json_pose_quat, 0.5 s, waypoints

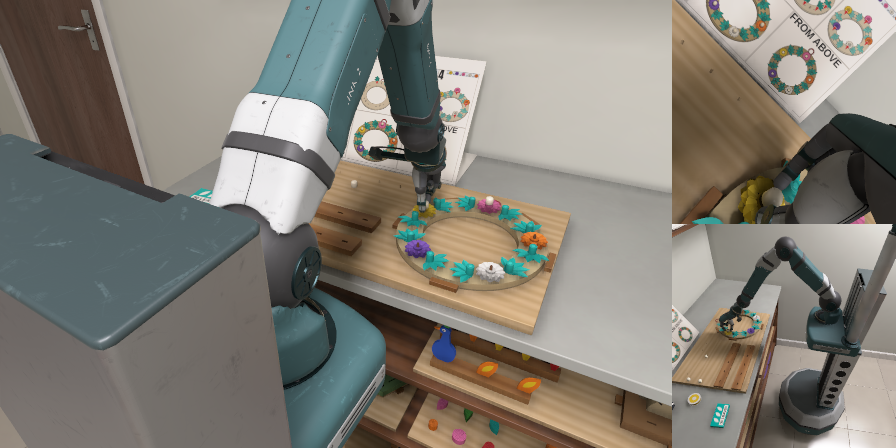R 629 63 65, 0 0 -100, 100 9 0, 10, tips 15 29 125, 15 65 125, 7 44 72. Base. Camera -195 -259 595, 69 46 -56, 54 -84 -3
{"arm": {"position": [0.629, 0.063, 0.065], "rotation": [0.001, 0.675, 0.738, -0.001], "gripper": 0.010, "thumb": [0.015, 0.029, 0.125], "index": [0.015, 0.065, 0.125], "middle": [0.007, 0.044, 0.072]}, "base": [0.000, 0.000, 0.000]}

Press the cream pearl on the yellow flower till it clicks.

{"arm": {"position": [0.629, 0.062, 0.077], "middle": [0.006, 0.044, 0.074]}}
